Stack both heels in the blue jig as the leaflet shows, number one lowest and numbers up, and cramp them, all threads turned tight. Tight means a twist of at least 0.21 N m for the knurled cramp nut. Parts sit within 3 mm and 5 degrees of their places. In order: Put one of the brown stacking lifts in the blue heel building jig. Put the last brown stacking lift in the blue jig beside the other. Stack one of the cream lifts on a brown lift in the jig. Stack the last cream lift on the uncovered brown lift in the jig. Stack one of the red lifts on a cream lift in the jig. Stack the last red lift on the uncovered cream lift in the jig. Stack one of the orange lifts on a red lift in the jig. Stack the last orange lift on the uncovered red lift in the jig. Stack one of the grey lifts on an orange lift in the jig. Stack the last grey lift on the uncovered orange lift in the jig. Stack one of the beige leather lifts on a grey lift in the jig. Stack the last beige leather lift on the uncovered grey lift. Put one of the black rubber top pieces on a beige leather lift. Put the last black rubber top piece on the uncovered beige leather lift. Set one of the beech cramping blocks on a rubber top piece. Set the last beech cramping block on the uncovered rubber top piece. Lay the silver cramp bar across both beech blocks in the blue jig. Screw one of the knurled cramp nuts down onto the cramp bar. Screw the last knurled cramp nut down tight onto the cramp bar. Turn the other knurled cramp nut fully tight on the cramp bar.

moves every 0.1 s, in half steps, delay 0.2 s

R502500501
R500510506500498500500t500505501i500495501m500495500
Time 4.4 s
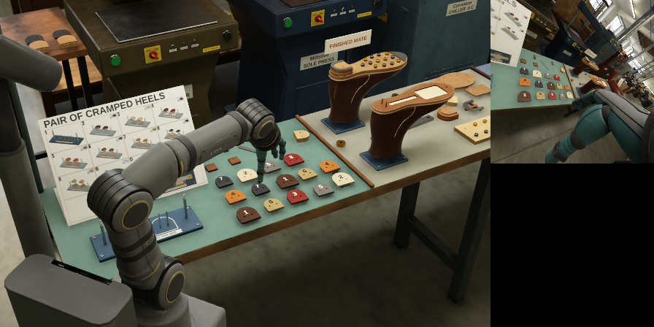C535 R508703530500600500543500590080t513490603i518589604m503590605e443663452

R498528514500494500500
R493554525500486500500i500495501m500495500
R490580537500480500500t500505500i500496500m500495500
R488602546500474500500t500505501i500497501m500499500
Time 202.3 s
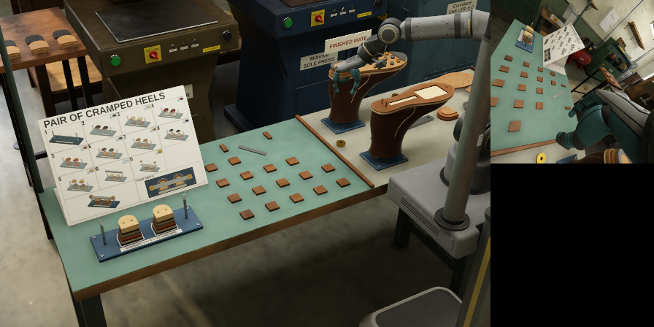C535 R572720651498600496405499531021t513515604i513562605m505536562e670666617

R613496573496526501500e566526478
R613496573496526501500
R613498573496526499500
R611496573498526499500
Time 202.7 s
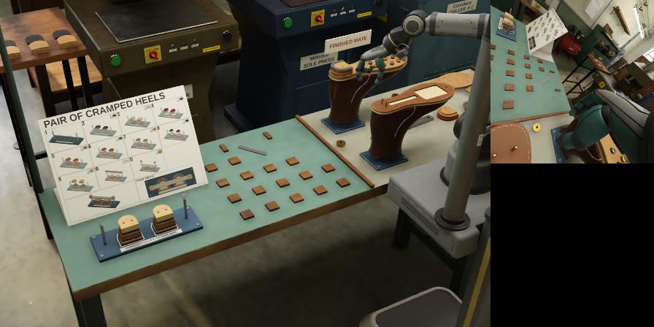C535 R592719664496600494411499546023t513514604i513564605m505537563e683671613

R611498573498526499500
R611498573498526501500
R611498573498526501500e518510480
R611496573498526501500e511504482
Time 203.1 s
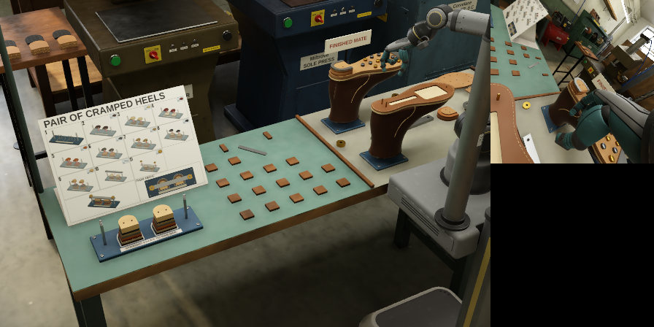C535 R612719677494600493420499559023t513514604i513564605m505537563e691675610

R609498572498526501500
R609500572498526501500
R607512572498524501500
R606526569498522501500
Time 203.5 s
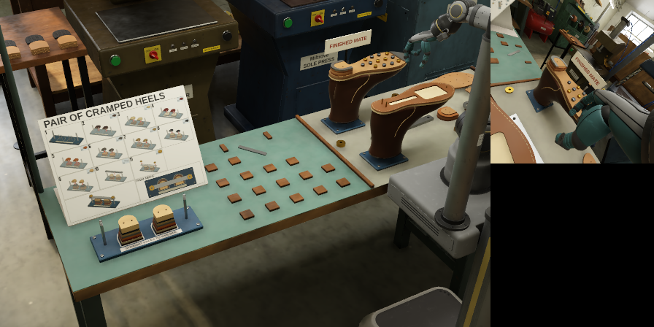C535 R631719689491599492430499571023t513514604i513564605m505537563e693677608

R597550565498520501500
R586572558498518499500
R572592550500514500500
R562604545500510500500
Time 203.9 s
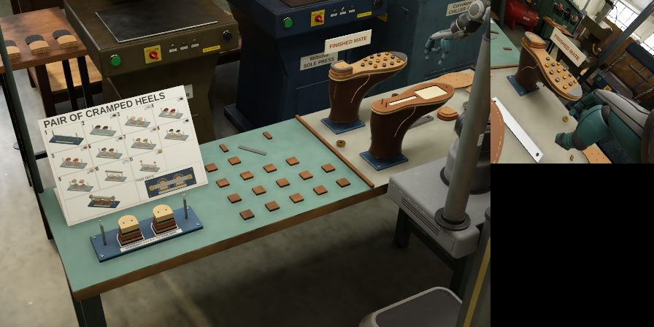C535 R649726701489599491440500580023t513514604i513564605m505537563e696680611

R553610541500508500500
R550614538500508500500
R549614536500508500500
R549614536500508500500
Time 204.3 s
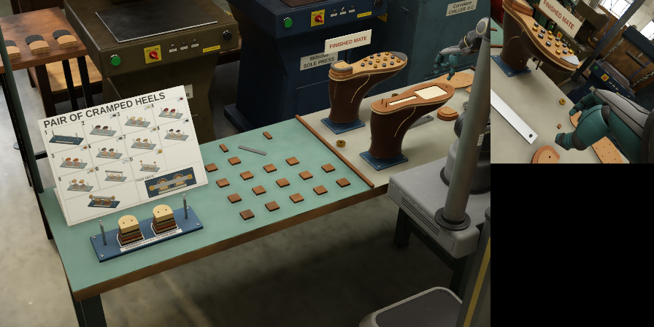C535 R660745708488599492444500583023t513514604i513564605m505537563e701687617

R527608522e519548530
R497600503501506498500e511534521
R471578486e503514511
R462554480e497498505
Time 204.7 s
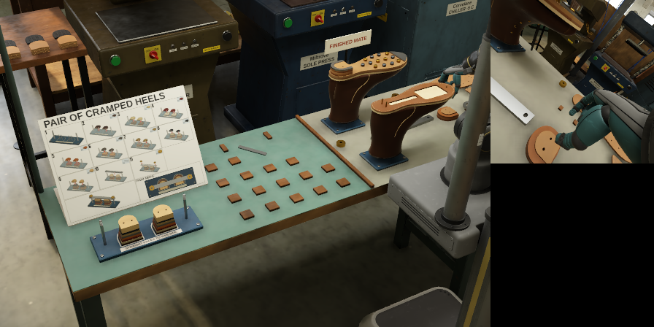C535 R665765713487599492448500585023t513514604i513564605m505537563e704696623

R468530481502500501500e495492503
R478516488e496494501
R489508495
R494504498
